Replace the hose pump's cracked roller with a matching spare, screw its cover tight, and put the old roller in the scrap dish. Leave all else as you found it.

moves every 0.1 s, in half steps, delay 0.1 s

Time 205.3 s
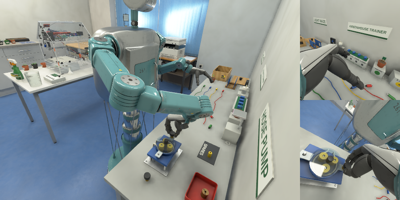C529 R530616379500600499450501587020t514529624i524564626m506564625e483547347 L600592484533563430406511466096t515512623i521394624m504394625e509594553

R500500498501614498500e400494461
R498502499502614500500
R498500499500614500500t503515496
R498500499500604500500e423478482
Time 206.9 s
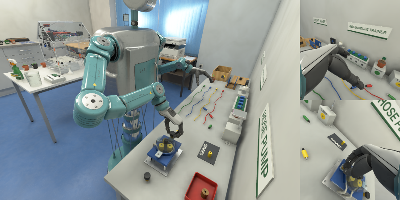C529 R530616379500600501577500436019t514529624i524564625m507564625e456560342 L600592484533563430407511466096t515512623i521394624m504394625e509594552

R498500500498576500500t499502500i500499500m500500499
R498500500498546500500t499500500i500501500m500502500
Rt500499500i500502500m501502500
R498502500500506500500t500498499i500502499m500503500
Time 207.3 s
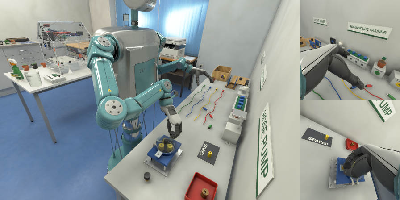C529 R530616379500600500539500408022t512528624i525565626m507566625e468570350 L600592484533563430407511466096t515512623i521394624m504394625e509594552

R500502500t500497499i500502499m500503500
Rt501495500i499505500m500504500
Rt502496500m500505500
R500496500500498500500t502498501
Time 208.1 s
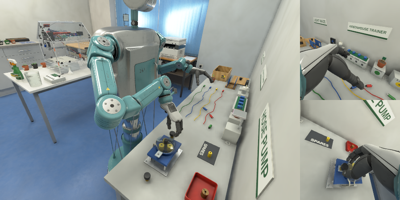C529 R530610379500600500549500413035t514522624i524572625m507573625e468568349 L600592484533563430407511466096t515512623i521394624m504394625e509594552

R461472442500434500500
R445502419500432502500
R434522407500432502500m500499500
R435526409502432500500
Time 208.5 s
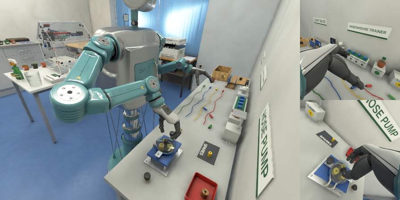C529 R521606366499600499584500445038t515520624i524573625m507574625e444553339 L600592484533563429406511466096t515512623i521394624m504394625e509594553

R440532416502436500500
R448536422502442500500
R457540434501448498500
R467546448500454498500
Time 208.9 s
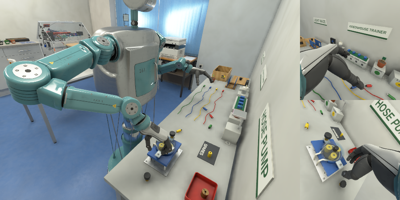C529 R509613349499600500599501486038t515520624i524573625m507573625e419540341 L600592484533563429406511466096t515512623i521394624m504394625e509594553

R473552457498456499500
R476554463500458500500
R477552466500460500500
R484542475500466500500
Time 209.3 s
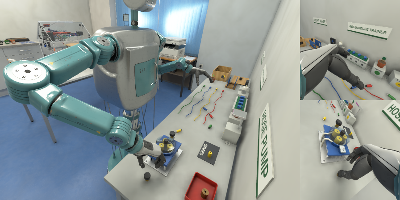C529 R503624340500600500599500517038t515520624i524573625m507573625e417540342 L600592484533563430406511466096t515512623i521394624m504394625e509594552

R491522488
hold
R498500500
hold
hold
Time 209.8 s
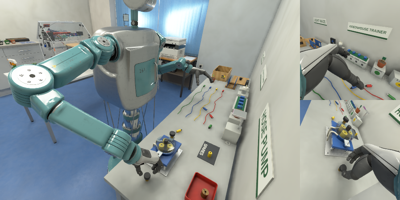C529 R501628338500600500596500528038t515520624i524573625m507573625e420542341 L600592484533563430407511466096t515512623i521394624m504394625e509594552

R500512500
R498524500t500502500i500499500m500499500
R498532500500498498500t500505500i500495500m500496500
R500530500
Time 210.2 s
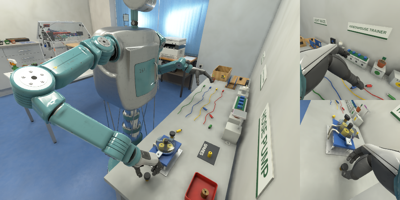C529 R501631337500600500596500528036t515521624i524573625m507572625e420543341 L600592484533563430407511466096t515512623i521394624m504394625e509594552

R500520500t500504500i500495500m500496500
Rt500504500i500495500m500496500
Rt500504500i500495500m500496500
R500500500t500504500i500495500m500496500
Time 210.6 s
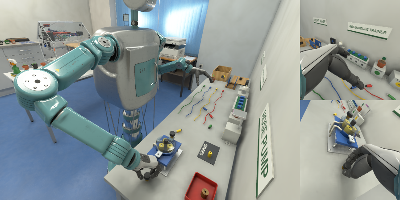C529 R501635338501600500596499529025t515526624i524566625m507567625e422546341 L600592484533563430407511466096t515512623i521394624m504394625e509594552

Rt500499500i500499500m500496500
Rt500499500m500496500
Rt500505499i500497499m500499500
Rt501511498i499495499m499499499
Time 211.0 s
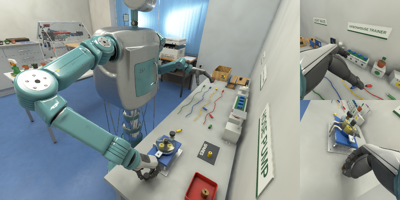C529 R501635338501600500596499529023t515526625i524564625m507564625e422545341 L600592484533563430407511466096t515512623i521394624m504394625e509594552

Rt501510498
R500496500500494502500t501510498i499495499m500497499
R500488500500478500500
R500476500500460500500i499494499m500496499
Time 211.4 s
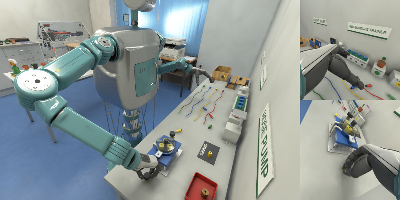C529 R501634337500600500595500532021t515529624i524564626m506565625e422545341 L600592484533563430407511466096t515512623i521394624m504394625e509594552

R500466502500442500500i499494498e523498492
R505460505500430500500
R511460512500424500500t501511497i499493498m500495498
R513464518500424500500t501513497
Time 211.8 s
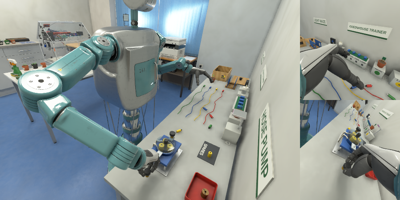C529 R501627338501600500573499569020t515528624i524564625m506564625e426545340 L600592484533563430407511466096t515512623i521394624m504394625e509594552

R513464521498424500500t501513496i499492498m500495498
R516466525499424502500
R517468527499424502500e568502492
R517468527500426502500
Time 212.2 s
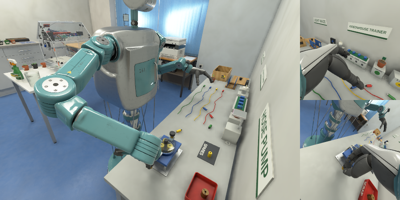C529 R504620343501600500525500597020t515529624i524563626m506564625e437548338 L600592484533563430407511466096t515512623i521394624m504394625e509594552

R516466525500426502500
R517468527500424502500
R517468527500424500500
R516468525500426500500e563490505
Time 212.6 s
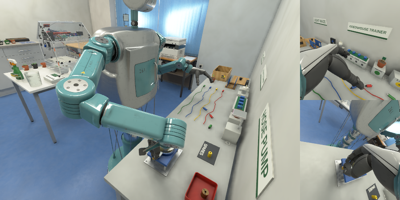C529 R508613348500600500471500596020t515529624i524563626m506564625e450548338 L600592484533563430407511466096t515512623i521394624m504394625e509594552

R516470525498426500500e564488507
R516478523498426500500e560492510
R513494518500426502500e554492511
R507510511500432502500e546486509
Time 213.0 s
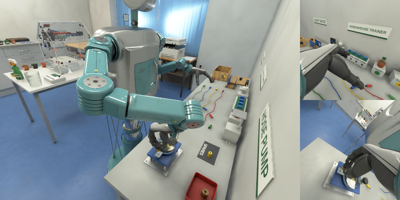C529 R511608353501600500426501567020t515529624i524563626m506564625e463546339 L600592484533563430407511466096t515512623i521394624m504394625e509594552

R503520505500446500500e533492508
R500522502500462500500
R500514500500482500500
hold
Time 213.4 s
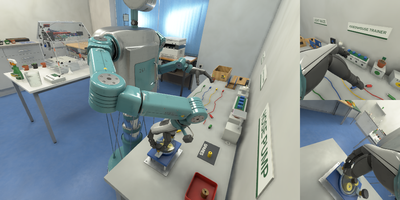C529 R512611354500600500407500537020t515529624i524563626m506564625e470545341 L600592484533563430407511466096t515512623i521394624m504394625e509594552

R500500500
R500500500500500500500
hold
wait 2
R500502498502500501500
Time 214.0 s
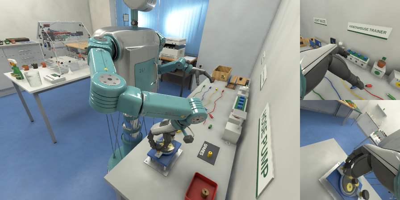C529 R512612354500600500407500536020t515529624i524563626m506564625e470545341 L600592484533563430407511466096t515512623i521394624m504394625e509594552

R501506498
R501510498502500501500
R502512500
R500514500
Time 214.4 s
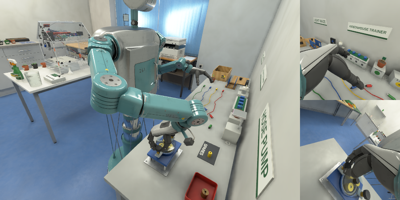C529 R512613354499600502407499536020t515529624i524563626m506564625e471546341 L600592484533563430407511466096t515512623i521394624m504394625e509594552

R500510500
hold
hold
R500500500498516499500t502514496i498492497m500494497
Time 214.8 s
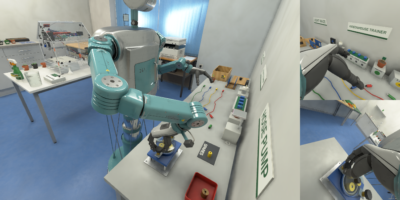C529 R512615354499600502407498536020t515528624i524563625m506564625e471547342 L600592484533563430407511466096t515512623i521394624m504394625e509594552

R500500502495536497500t503515496i498491497
R500500500498568499500t503516496
R500500500500596498500e453502485
R500500498500610500500
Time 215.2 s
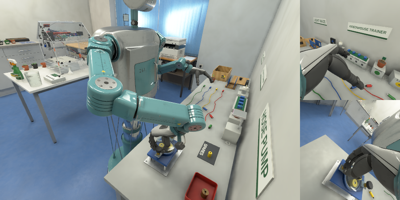C529 R512615354500600500425500566019t515529624i524563625m507564624e468547341 L600592484533563430406511466096t515512623i521394624m504394625e509594552

R500500498500612500500
R500500498501612498500e412494486
R500500498501614498500
R500500498500614498500
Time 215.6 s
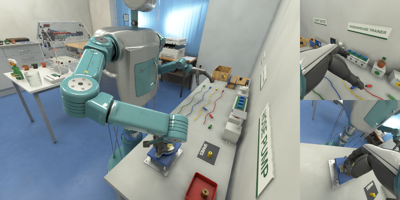C529 R512615354500600500496500600019t514529624i524563625m507564624e453547338 L600592484533563429406511466096t515512623i521394624m504394625e509594553

R500500498500612500500
R498500499500610500500
R497502497500608498500
R498502499500594498500
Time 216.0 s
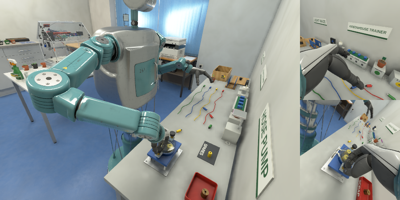C529 R512615354499600499570501572019t514529624i524564625m507564624e433544338 L600592484533563429406511466096t515512623i521394624m504394625e509594553

R498500499500576498500
R498502499500568498500
R498502500500566500500
R498502500500566500500
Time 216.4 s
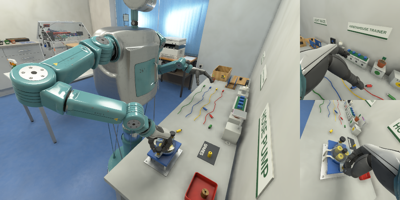C529 R512615354500600500597500523019t515530624i524564625m507564624e423541340 L600592484533563430406511466096t515512623i521394624m504394625e509594552

R498502500500566500500
R498502500498572500500e499530506
R498502500498588500500
R498502500498602500500
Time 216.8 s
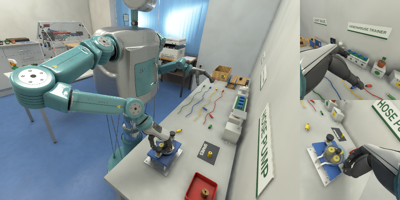C529 R512615354500600501596501473019t514530624i524564625m507565624e421543341 L600592484533563430407511466096t515512623i521394624m504394625e509594552

R500502500498610500500
R498500500498606500500t502510498i499492498m500495499
R498500500498582500500t501503500i500498500m500499500
R498500500498552500500t500499500i500501500m500501500
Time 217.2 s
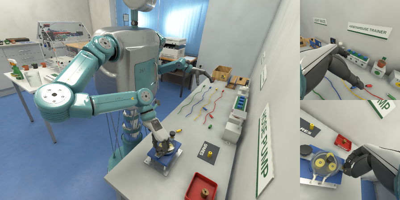C529 R512615354501600501553500415020t515529624i524564626m507565625e432555341 L600592484533563430407511466096t515512623i521394624m504394625e509594552

R498500500498524500500i500502500m500502500
Rt500499500i499502500m500502500
Rt500498500i499502500m500502500
Rt500495500i499505500m500504500
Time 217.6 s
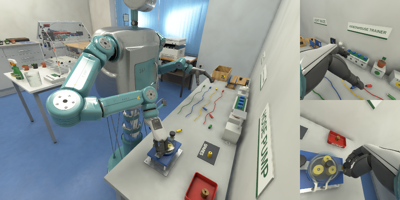C529 R512615354500600500538500408024t515528625i524567626m507567625e437561342 L600592484533563430407511466096t515512623i521394624m504394625e509594552

R500500500500500500500i500505499m500503500
Ri500503499
Rt501499500
R500500500500488500500
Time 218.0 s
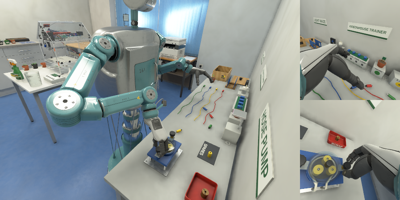C529 R512615354500600500538500408032t514523625i523571625m507570625e437561342 L600592484533563430407511466096t515512623i521394624m504394625e509594552

R502500500500470500500
R500500500500440500500
R500500500500410500500
R498500500500390502500
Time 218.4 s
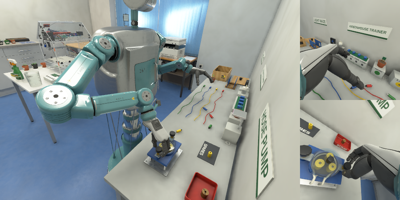C529 R512615354500600500564500423032t515523625i523571625m507570625e432557342 L600592484533563430406511466096t515512623i521394624m504394625e509594552

R498500500500386502500
R500500498501400498500e467444498
R501498498501418498500
R501498498501430498500
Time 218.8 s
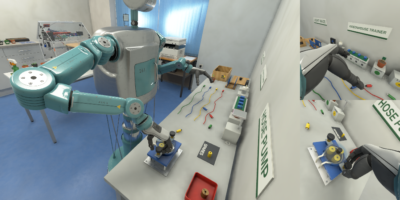C529 R512615354499600499599501488032t515523625i523571625m507570625e421544341 L600592484533563430407511466096t515512623i521394624m504394625e509594552

R501500498500432500500
R501500498500432500500
R502498500500432500500
R500500500500426500500
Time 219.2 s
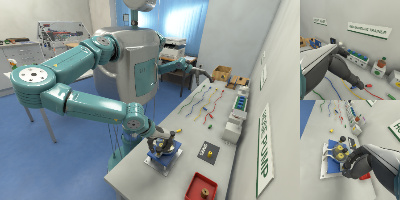C529 R512615353500600499593501536032t515523625i523571625m507570625e423542340 L600592484533563430407511466096t515512623i521394624m504394625e509594552

R500500502500412500500e553514489
R502500501500398500500
R502498501500390500500
R502500501500386500500
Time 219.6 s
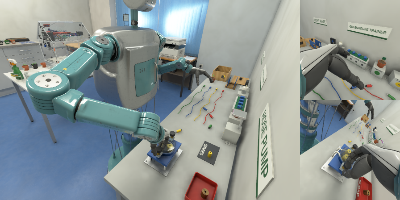C529 R512615353500600499553501585032t515523625i523571625m507570625e433545338 L600592484533563430407511466096t515512623i521394624m504394625e509594552

R500500502500386500500e601518500
R500500502500386502500
R500500500499386502500
R500500500496386501500t500504500i500498501m499497501e586500514
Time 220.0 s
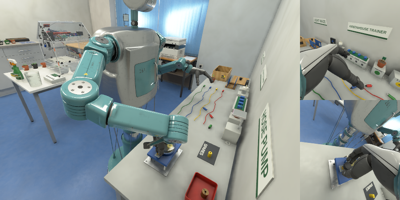C529 R512615354501600501474499597032t515523625i523571625m507570625e453549338 L600592484533563430407511466096t515512623i521394624m504394625e509594552

R500502500496386501500t500506500i500497501m499495501
R500502500498394500500i500496500m500495500
R500502500498420500500t500505500i500494500m500494500e541484508
R500500500498450500500t499500500i500494500m500494500
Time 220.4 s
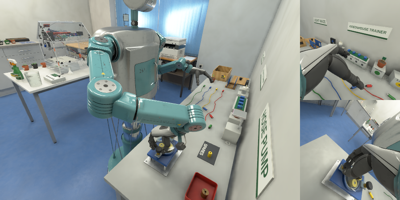C529 R513615354501600501414500551024t516527625i523568626m506566626e468550341 L600592484533563430407511466096t515512623i521394624m504394625e509594552

R500500500498476500500i500495500m500499500
R500500500500496500500t500505498i500498499m500497498
R501500498500516500500t501513496i500497498m500496497e498494499
R500502498500538500500t501516496i499495498m500493497
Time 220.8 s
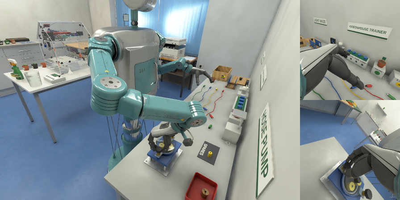C529 R512615354500600500408500539021t515528624i524565626m506564626e471547342 L600592484533563430407511466096t515512623i521394624m504394625e509594552

R500500498500570500500t501512497i499495499m500494498
R498500499500598500500t502512497m500493497
R498500499500610500500t502514496i499494498m500492497
R498500500500612500500t503516496i499493498m499491497
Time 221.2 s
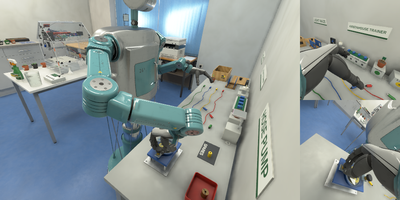C529 R513615354500600500441500581020t514529624i524565625m507564625e465548340 L600592484533563430406511466096t515512623i521394624m504394625e509594552

R498500499500614500500
R498500499500614498500
R498500499501614498500e400484496
R498500500501612498500
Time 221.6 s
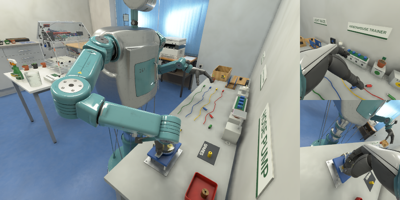C529 R512615354500600499519501598019t515530624i524565625m506564626e447548338 L600592484533563429406511466096t515512623i521394624m504394625e509594552

R498502500502608500500
R498502500500604500500
R498502500500592498500
R498502500500578498500
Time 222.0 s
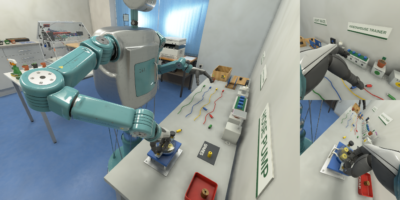C529 R512615353499600499582501558019t515530624i524565625m506564626e429543339 L600592484533563429406511466096t515512623i521394624m504394625e509594552

R498502500501570498500
R499502502502568500500
R499502502502568500500
R499502502500568500500e489520507
